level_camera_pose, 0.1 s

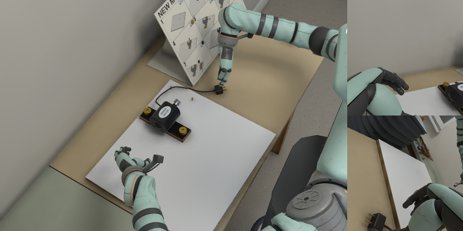R 155 1259 1049, -20 98 -1, -7 -2 -100, 29, tips 13 11 104, 13 68 105, 5 36 62. L -101 1183 702, 34 70 63, 88 0 -48, 50, tips 13 -8 104, 18 -70 105, 4 -71 105. Base. Camera 1336, 0 82 58, 100 0 0
R539815512480598499493498400029t500500500i500500500m500500500 L475796426534570563588500452050t500500500i500500500m500500500 B500500500

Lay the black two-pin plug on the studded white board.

R541816513472596496507498400029i500501500 L475796426534570563588500452051
